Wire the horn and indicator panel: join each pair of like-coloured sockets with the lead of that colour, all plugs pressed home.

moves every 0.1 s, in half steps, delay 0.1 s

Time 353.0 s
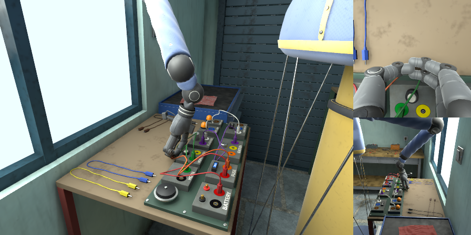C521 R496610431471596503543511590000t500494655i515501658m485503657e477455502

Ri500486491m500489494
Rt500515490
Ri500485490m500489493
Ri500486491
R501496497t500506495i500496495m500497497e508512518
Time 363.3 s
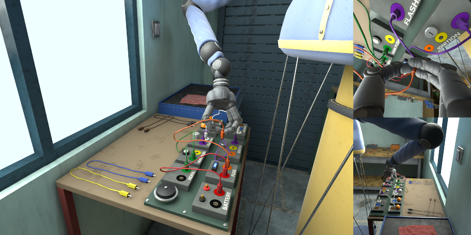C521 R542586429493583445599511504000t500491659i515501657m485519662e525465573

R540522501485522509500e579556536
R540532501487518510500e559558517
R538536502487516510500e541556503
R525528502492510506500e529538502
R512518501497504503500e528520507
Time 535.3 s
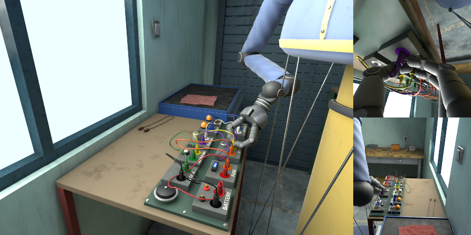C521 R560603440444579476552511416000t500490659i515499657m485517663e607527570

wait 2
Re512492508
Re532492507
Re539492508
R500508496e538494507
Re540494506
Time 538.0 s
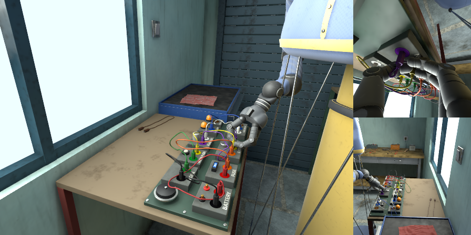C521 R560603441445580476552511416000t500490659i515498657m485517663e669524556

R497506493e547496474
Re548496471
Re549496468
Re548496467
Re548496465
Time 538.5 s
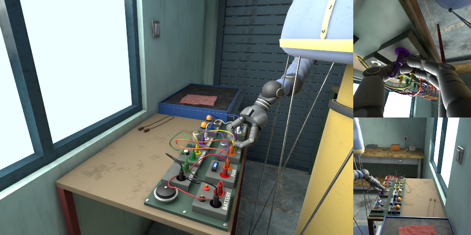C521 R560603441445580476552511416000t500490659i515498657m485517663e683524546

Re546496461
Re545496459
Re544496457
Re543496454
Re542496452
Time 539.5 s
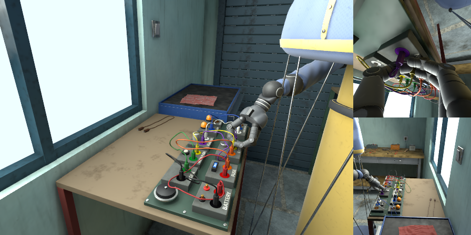C521 R561604441445580477552511416000t500490659i515498657m485517663e707522517

Re531498439
R494504492499500503500e529498438
Re528498436
Re524498434
Re520498433
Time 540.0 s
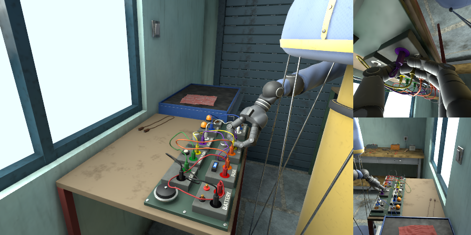C521 R561604441444580476552512416000t500490659i515498657m485517663e715521499

Rt500522484i500490492m500476486e517498437
R495500494t500515489i500497496m500481489e511498462
R497498495t500501496i500510500m500493494e504496489
R497496495t500490500i500516502m500502497e501498502
R496494495500500500500t500489501i500518503m500503498e498500505
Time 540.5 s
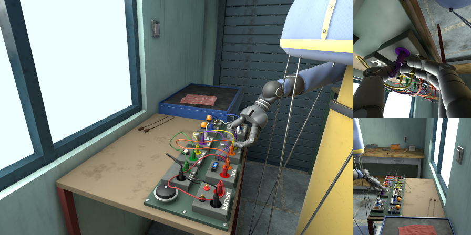C521 R561604441444580476552512416000t500488659i515502656m485516661e718520489

R496492495502500495500t500490501i500517504m500505499e492508502
R496490495504500485500t500496500i500512502m500503500e481522498
R495488494507500472500t500500499i500504501m500501500e461546487
R492484493511500462500e436570477
R491480491514500454500i500498500e418588452
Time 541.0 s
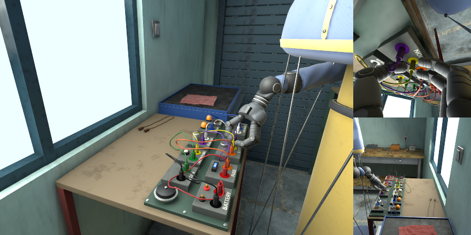C521 R560601440457588480554507416020t500479658i515521660m485520660e710530485

R491480491515500451500e402594440
R490480489514500454500e392592448
R491484491514500458500e395580458
R496488491508500470500e426552475
Re465522492
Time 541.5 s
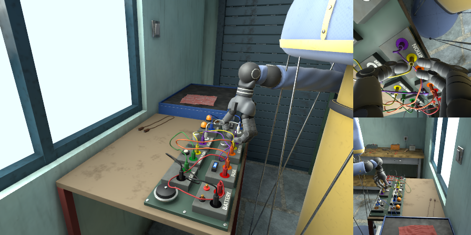C521 R559597438491599490554496416018t500479658i515520660m485520660e690548477

hold
hold
hold
hold
hold
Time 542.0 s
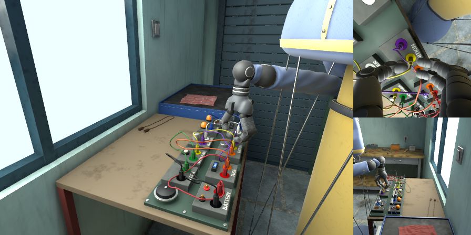C521 R559596438497600491554494416018t500479658i515520660m485520660e685551476

hold
R497500499
hold
hold
R504500494
R511500490
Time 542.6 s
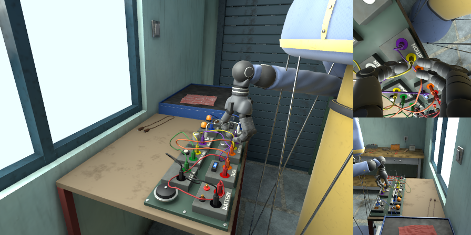C521 R559596438497600491554494416018t500479658i515520660m485520660e685551476

R510502493
R505504496
R500506496
R500508496
R501510497
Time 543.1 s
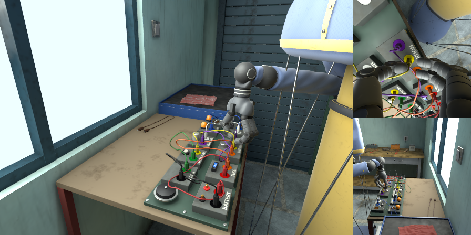C521 R560598437497600491554494416018t500479658i515520660m485520660e686550478

R500510500t500500501
R499508498
R499508498
R499510498t500498503
Rt500497503
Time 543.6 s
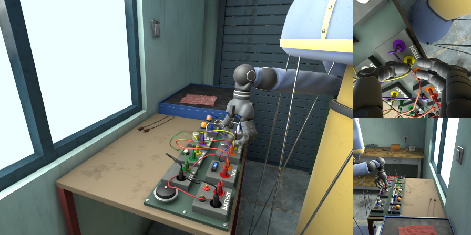C521 R560600437497600491554494416016t500481656i515520660m485520660e686550479

Rt500496504
hold
Rt500495505
hold
R501508497
R501512497498502501500t500495506
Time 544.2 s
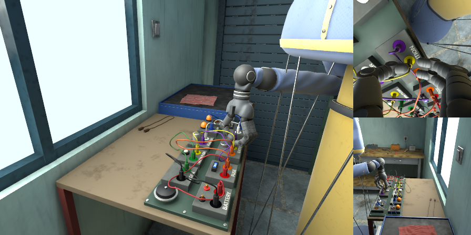C521 R560600437496600491554495416017t500481657i515520660m485520660e686550479

R502514499t500494506
R502516499497500499500t500493507
R501518497
Rt500492508
R501516497t500491509
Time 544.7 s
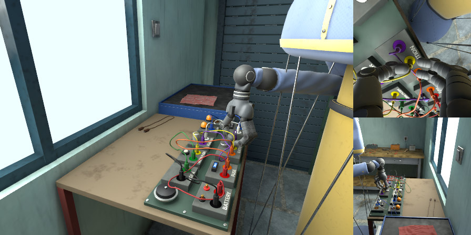C521 R560600438496599490554494416016t500481655i515520660m485520660e687549476

hold
Rt500490510
R501514497
R500506500t500489511
R500500500t500488511
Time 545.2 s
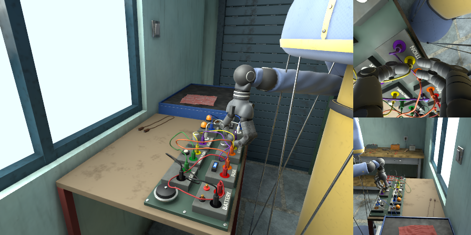C521 R560600438496599490554494416016t500481656i515520660m485520660e687549476

R498500501
Rt500494504
Rt500505495
Rt500508493
hold
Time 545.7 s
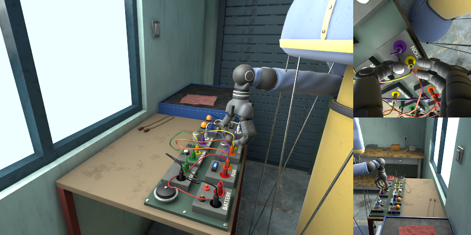C521 R560600438497599490554493416023t500474663i515520660m485520660e688549474

Rt500503497
R499494498
R496484502503500501500
R495472503
R495464504
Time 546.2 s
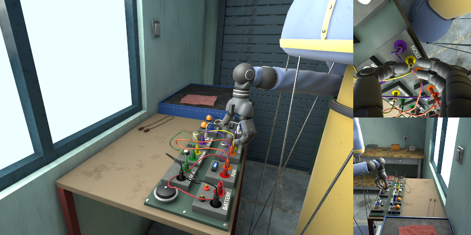C521 R560598438496599490554494416019t500479659i515520660m485520660e687550475

R496458502502500499500
R497454499507500497500
R491452500513500494500
R478452501513500494500
R461456502509508496500
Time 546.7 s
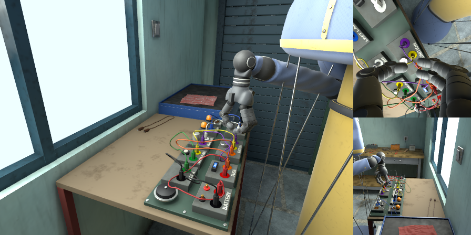C521 R558585440498600497554499416019t500479659i515520660m485520660e674556482

R444462504504520500500
R429466509503534507500
R420468513502544514500
R414470518500548520500
R409474522499552522500
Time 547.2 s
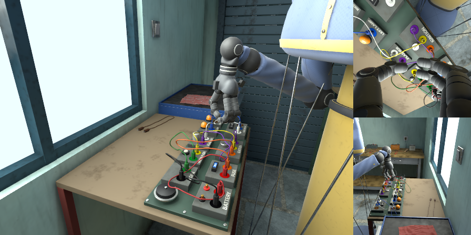C521 R539575443491600502527505404019t500479659i515520660m485520660e653565481

R404476527497558526500
R402476530495560531500
R407480532492556535500
R415486531489552534500
R426492530486548533500
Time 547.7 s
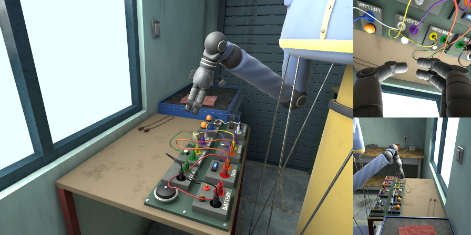C521 R514570450470595509477501403019t500479659i515520660m485520660e637567495

R440496528487540528500
R455500527487532524500
R462502527488528521500e475470589
R462502527487528519500e467466590
R464502523486526517500e463460592
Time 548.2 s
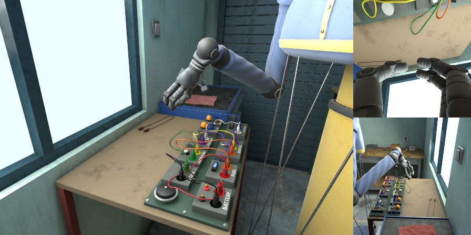C521 R495569460451586514442479421019t500479659i515520660m485520660e621558527

R472504520488522517500e469460580
R478504519487520515500e470458573
R480502518486518513500e463452577
R479504516488518512500e450444578
R478504519488518512500e430430587
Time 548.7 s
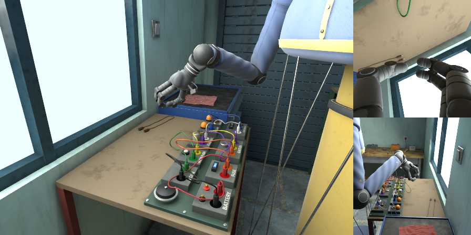C521 R487570467441579516431462438019t500479659i515520660m485520660e604542553

R483504515487518510500e438432575
R489504510486516509500e454442557
R493504508485516507500e460446547
R493502508485516507500e458442543
R493502508485516507500e452440540
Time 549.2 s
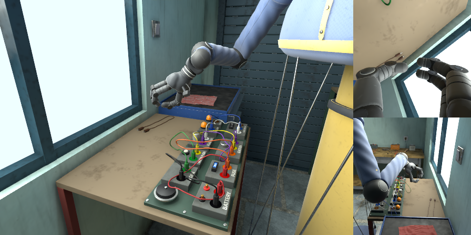C521 R482571471436575518427448456019t500479659i515520660m485520660e584523570

R492504510485516507500e447438538
R492504510485516507500e445436534
R495502509489512505500e459450526
R500502504e488478512
Re507496506
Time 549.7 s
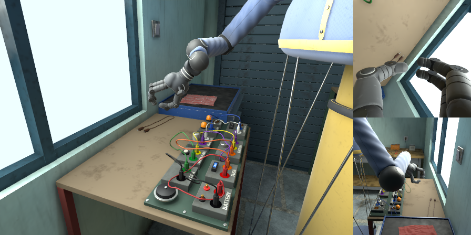C521 R479572474434573518426439472019t500479659i515520660m485520660e571509577

Re508496503
hold
hold
hold
hold
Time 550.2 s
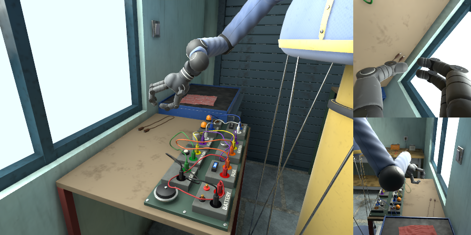C521 R479572474434573518425440472019t500479659i515520660m485520660e572510577

R503492497
hold
hold
hold
hold
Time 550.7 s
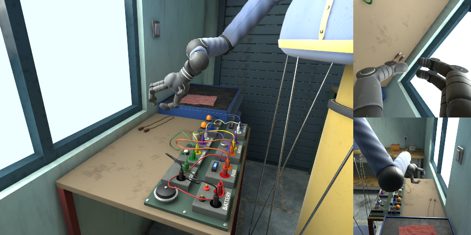C521 R479572474434573518425439472019t500479659i515520660m485520660e572510577

R501496502495502498500
R499494507488502497500
R501498513480504496500e571536491
R495504518473506495500e557522495
R489514523465510492500
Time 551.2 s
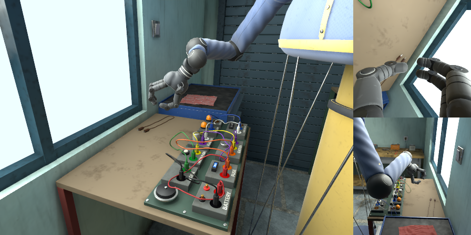C521 R479573477437577508422439484019t500479659i515520660m485520660e588520574

R488524527457512489500
R485532534448514487500
R482542537440516486500
R479548541438518485500
R475556542439518487500
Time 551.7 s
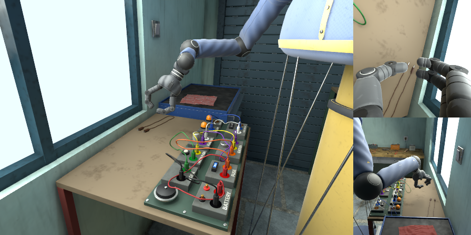C521 R474584486447582477416452524019t500479659i515520660m485520660e601512582

R471568542441518487500
R470578540448516489500
R470580531465512492500
R476568520481508498500
R486538509
